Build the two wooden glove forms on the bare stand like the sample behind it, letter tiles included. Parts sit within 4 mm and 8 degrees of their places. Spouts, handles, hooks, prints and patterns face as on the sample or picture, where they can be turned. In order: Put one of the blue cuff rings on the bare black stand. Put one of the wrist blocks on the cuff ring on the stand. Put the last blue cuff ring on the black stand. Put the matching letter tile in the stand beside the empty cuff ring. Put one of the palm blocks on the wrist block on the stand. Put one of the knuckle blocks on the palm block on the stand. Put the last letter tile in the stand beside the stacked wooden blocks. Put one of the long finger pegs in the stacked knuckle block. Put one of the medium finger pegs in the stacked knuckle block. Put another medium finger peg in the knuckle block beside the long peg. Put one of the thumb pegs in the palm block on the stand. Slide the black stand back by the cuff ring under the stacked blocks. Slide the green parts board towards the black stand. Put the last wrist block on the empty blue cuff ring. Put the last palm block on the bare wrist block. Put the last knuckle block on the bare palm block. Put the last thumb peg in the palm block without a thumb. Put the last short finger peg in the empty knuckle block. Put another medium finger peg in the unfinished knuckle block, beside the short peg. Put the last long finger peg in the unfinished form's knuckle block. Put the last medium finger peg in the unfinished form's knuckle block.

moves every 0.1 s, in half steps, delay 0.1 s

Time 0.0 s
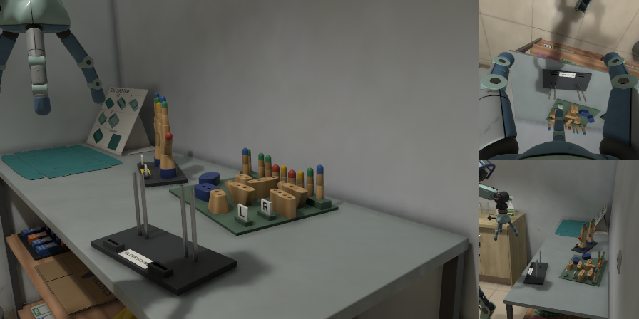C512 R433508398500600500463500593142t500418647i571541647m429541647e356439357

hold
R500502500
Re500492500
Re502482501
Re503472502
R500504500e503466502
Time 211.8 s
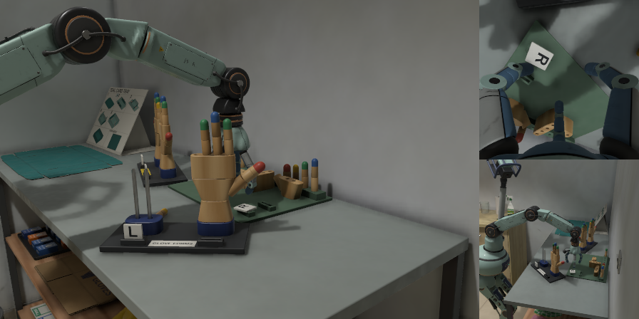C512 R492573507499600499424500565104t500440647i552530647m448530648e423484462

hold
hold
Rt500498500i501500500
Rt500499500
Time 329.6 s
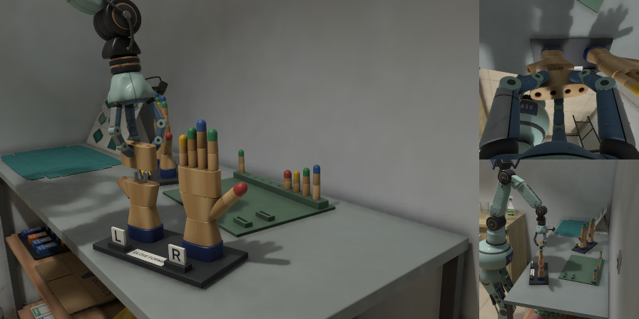C512 R447539465512599492542488410038t500474646i523513646m476513647e383421435

R500500500
hold
Ri494500498
hold
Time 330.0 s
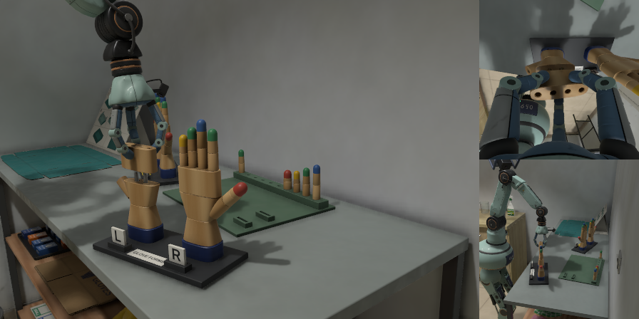C512 R447540465511599491541487410038t500474646i523513646m476513647e384421436

hold
R500504502498498496500
R500508504494498496500
R500512502
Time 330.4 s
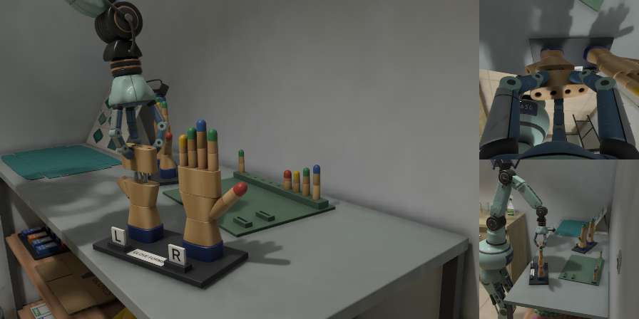C512 R448540465512599491542486410038t500474646i522514646m475513647e383421436

R502514500
R500512500
R500510500500500498500
R500506500
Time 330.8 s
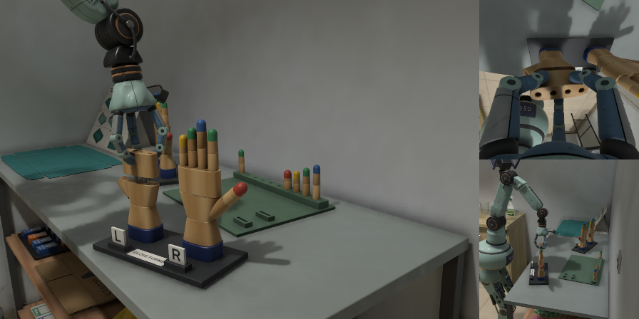C512 R448543465513599489542484411038t500474646i522514646m475513647e385422438

hold
hold
R500506500
R500512500
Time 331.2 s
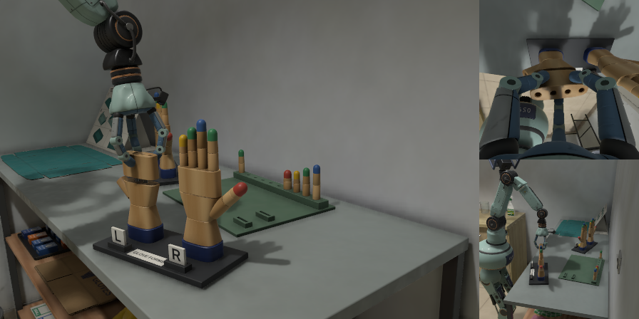C512 R448544465514598489542484411038t500474646i522514646m475513647e386422438

R500512500i495499498m510495496
R500510500
R500506500
hold
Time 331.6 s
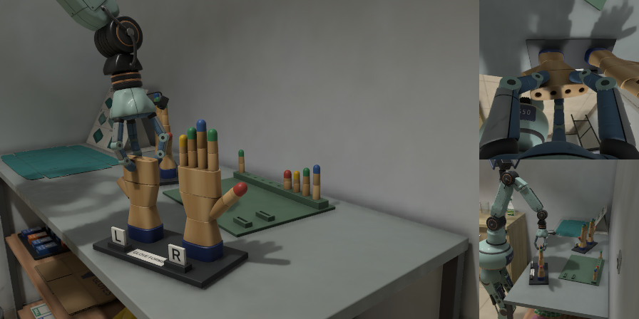C512 R448546465514598489542484411038t500474646i523514646m476514647e387423439

hold
Rt500503499i496499499m507496497
Rt500501500i499500500m502499500
Rt500499500i501501500m499501500
Rt500497500i503502500m497502500
Rt500496500i504502500m497502500
R500502500i503502500
Rt500497500m498501500
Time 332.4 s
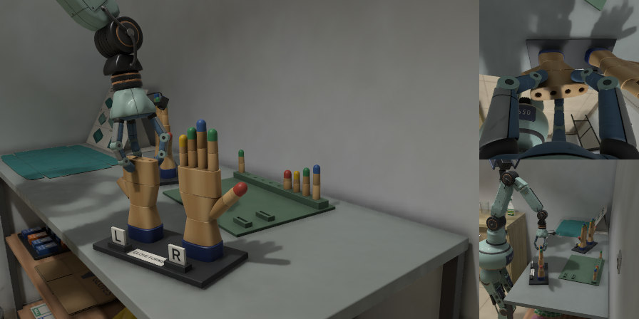C512 R448546465514598489542484411045t500470646i526515646m473516647e387423439

Ri501501500
R500496500i501500500
R498484500t500499500
R498468502
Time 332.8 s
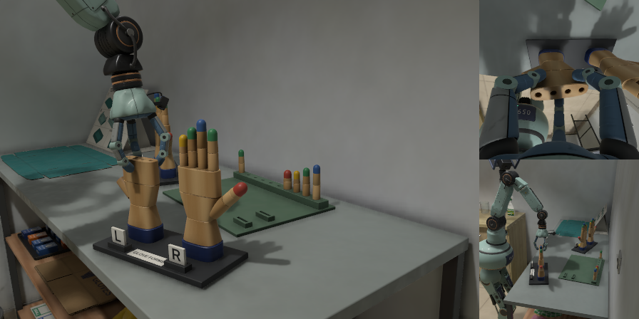C512 R448546465514598489542484411049t500468646i527516646m471516647e387423439

R504454506500498500500i501500500
R516450516502496498500t500505500i497498500m505497499
R541474537504492494500
R563502557506488490500m505497500
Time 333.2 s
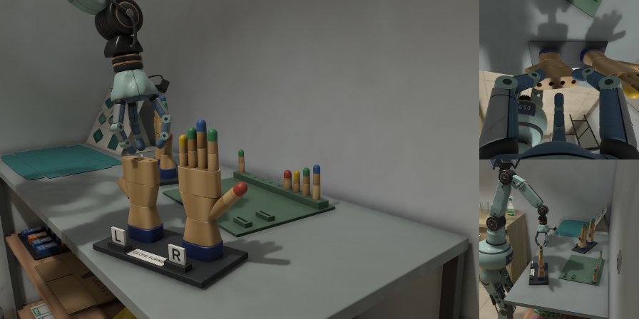C512 R450537468515598490544484411046t500470646i527515646m473515647e383421436

R575520565508484490500t500504500i497498500m504498500
R577526567508484488500t500502500
R577530567508484486500t500509497i490494496m510494496
R577532569508484486500t500502499i498499499m503498499
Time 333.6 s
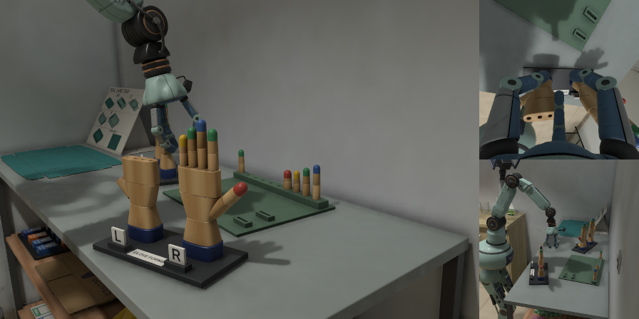C512 R466541482524597497552484416036t500474646i523513646m478513646e393426443

R579532569508484486500t500507498i492496497m509495497
R577532567508484486500t500496502i503502503m496503502
R575532565508484486500
R577532567508486484500
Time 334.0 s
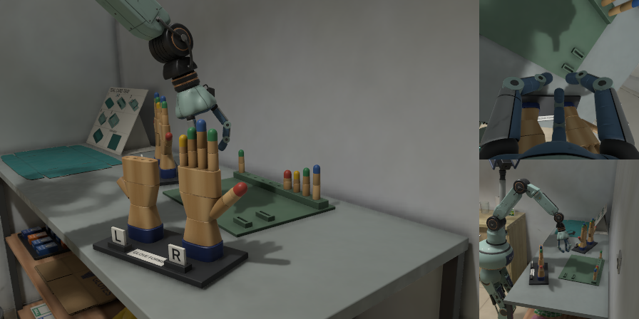C512 R484548497533594505560483422027t500478645i519511645m483510645e404436452

R579530567506486484500
R577530567506484484500
R577532569506484484500i501500500
R577532567506486484500
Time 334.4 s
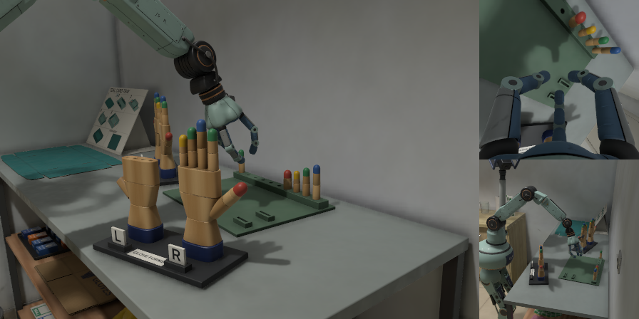C512 R499553510540591511566480427034t500475647i521513647m479513646e414448460

R577532567506486482500
R573532563504486484500
R561528553504488486500
R549524541504492488500
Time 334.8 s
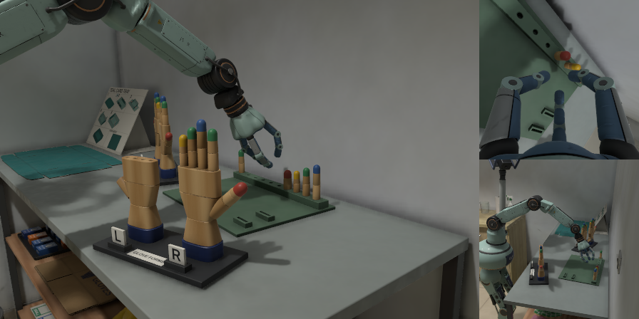C512 R517561525549585519571474434034t500475647i522513647m479513646e423465468

R532520525
R516516510
R506508502
hold
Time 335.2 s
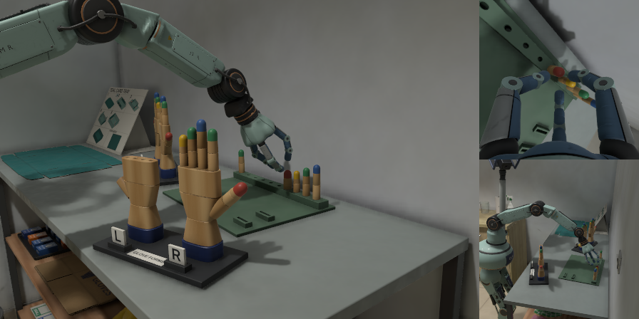C512 R523565530552583521571472436035t500475647i522513647m479513646e427474470

hold
hold
hold
R506510504500498500500
R514522506
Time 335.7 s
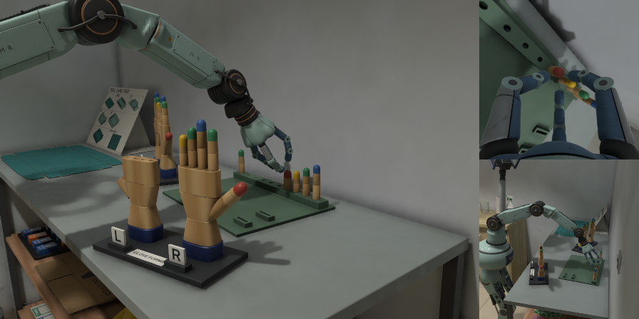C512 R523565530552582521571471436035t500475647i522513647m479513646e427475471

R520530508
R520530508
R514524506
R508516504
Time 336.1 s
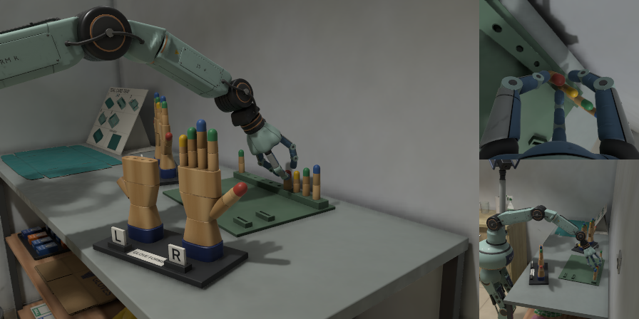C512 R527571532552583522572471437035t500475647i522513647m479513646e430483472

R504506502
hold
hold
Rt500506500i494497500m504497500
Rt500503500i497499499m501499500
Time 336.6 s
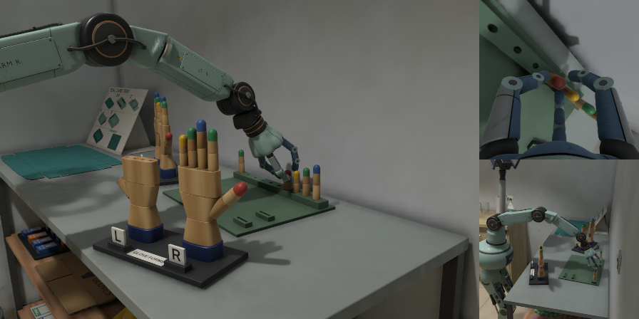C512 R528572532552583522572471436034t500475647i522513647m479513646e431485472

Rt500505498i493496497m506496498
Rt500505500i495497500m504498500
Ri497498500
Ri498499501m502499501
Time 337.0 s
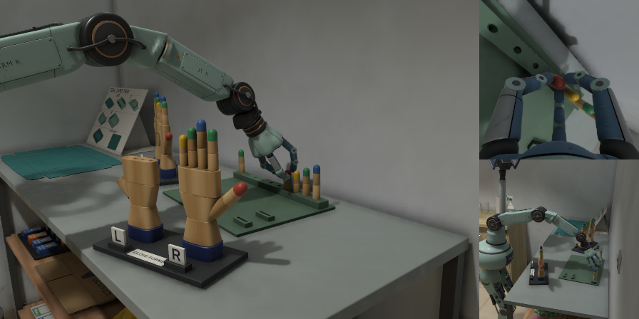C512 R528572532552583522572471436022t500481646i516509646m483510646e431485472

Rt500499500i501501500m503498500
Rt500501500i499499500m500499500
Rt500505498i494496498m505497498
Rt500509497i490494496m508495496
hold
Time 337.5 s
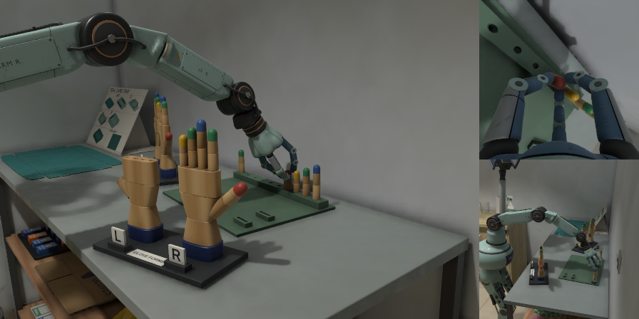C512 R528572532552583522572471436020t500482647i516509647m484509647e431485472

Rm508495496
hold
Ri491494495
Rt500508496m509495495
R500498500t500510495i489492493m511493494
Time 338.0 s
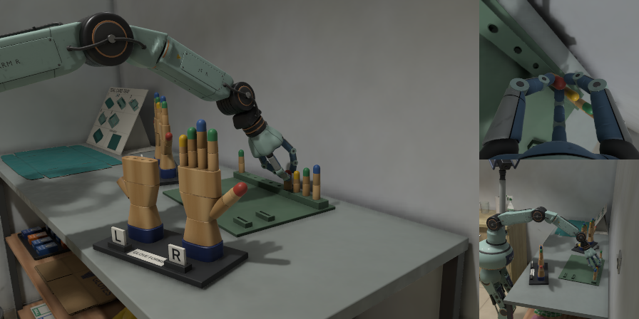C512 R528572532552583522572471436018t500483647i514509646m485509646e431485472

R500486500t500515493i483489490m517490490
R500472500t500516492i481488488m519489489
R496460498498498500500t500517491i480487487m520488487
R488454494496494498500
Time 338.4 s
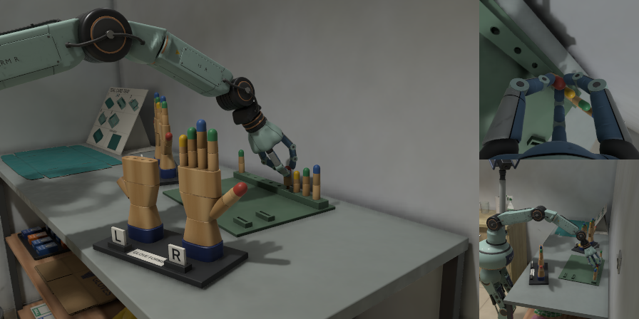C512 R528568532552583522572471437016t500484646i513508646m486509646e430483472

R468460485488488498500
R450466475482480498500
R437472471478474498500t500519490i479487486m521487486
R433478469476472498500t500520489i478486485m523486485
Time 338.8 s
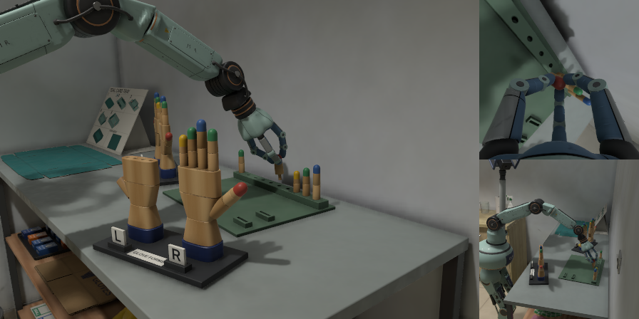C512 R520560528551584520578464449016t500484646i513508646m486509646e426471470

R433482467476472498500
R433484467476472498500
R433484467476472498500m522487485
R433484469476470498500
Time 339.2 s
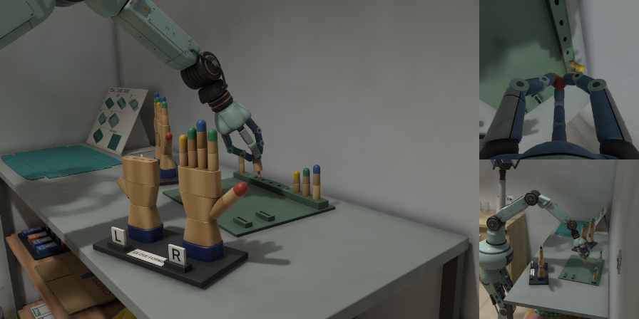C512 R507556522549586516585456471016t500484646i513508646m486509646e418456466

R435484469478470500500
R433486467478472500500
R433486467476472500500
R433484469476470502500
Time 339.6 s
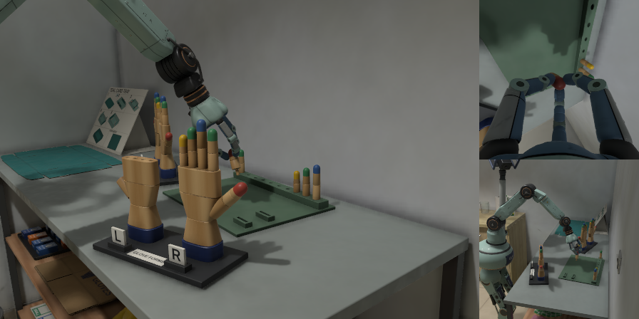C512 R490553514547587512588452501016t500484646i513508646m486509646e409445462

R433484467478470502500
R433486469478472502500
R433486469478472502500
R435484469478470502500
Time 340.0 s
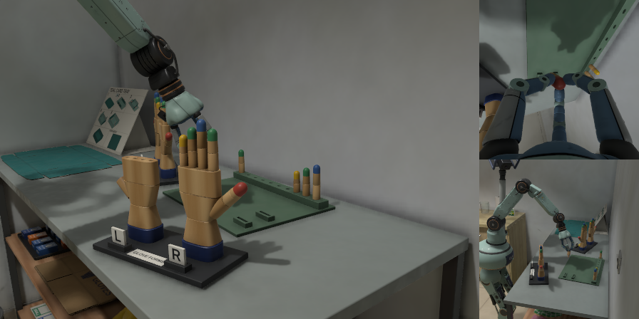C512 R475549507544589507585456529016t500484646i513508646m486509646e401436458

R433484467478470502500
R433486467478470502500
R435486469480470504500
R435484469480470504500
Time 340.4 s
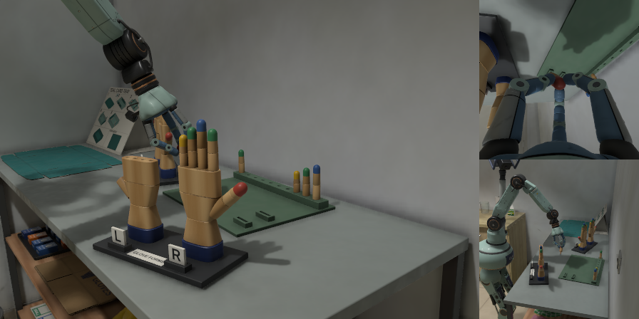C512 R460546500542591503575463555016t500484646i513508646m486509646e392429453

R433484469478470504500
R431486469478470504500
R433486467480470504500
R435486467480470506500
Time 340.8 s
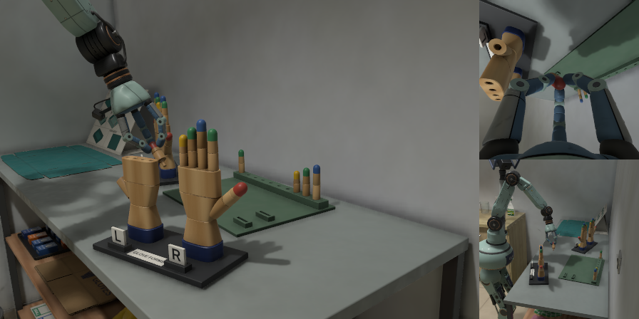C512 R445542492540592498561475576016t500484646i513508646m486509646e383424446

R435486469480470506500
R433488469480470506500
R433490469480470506500
R437498469482472506500
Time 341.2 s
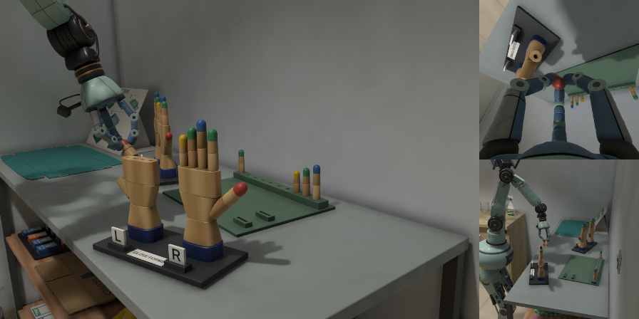C512 R431539485537593494542489590016t500484646i513508646m486509646e374420439

R456516477488480506500i479485485m521486485
R478532484492488504500
R498532490
R508518494
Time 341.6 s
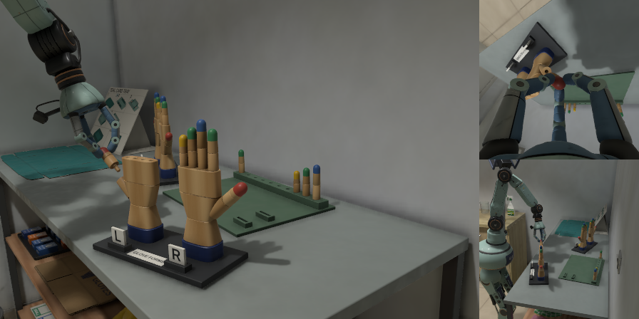C512 R423543481536593491529498596016t500484646i514508646m486508645e372419437

R506508496500500502500
hold
hold
hold
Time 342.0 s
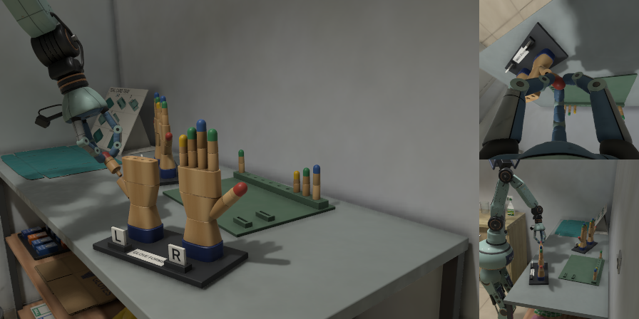C512 R424545480535593491529499596016t500484646i514508646m486508645e373419438

hold
R502502498500502504500
R504506496500504506500
R508508494
R508508494500500502500
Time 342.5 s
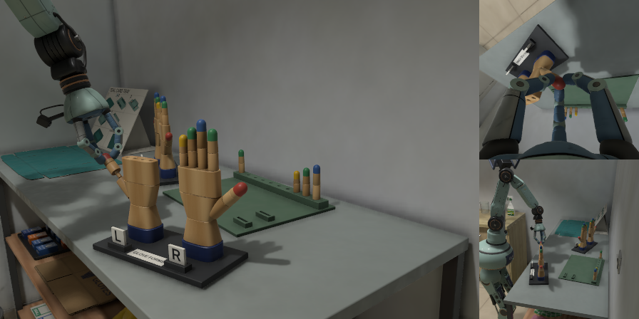C512 R424546479532594490531499595016t500484646i514508646m486508645e374420439

R508508494
R508508496
hold
hold
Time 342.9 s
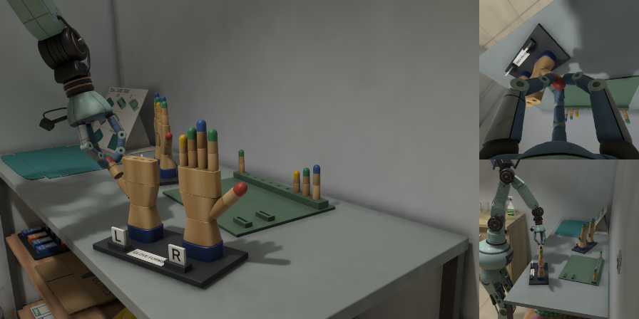C512 R426548478532594490531500595016t500484646i514508646m486508645e375420440

hold
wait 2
R504504498
R508508496
R508510494
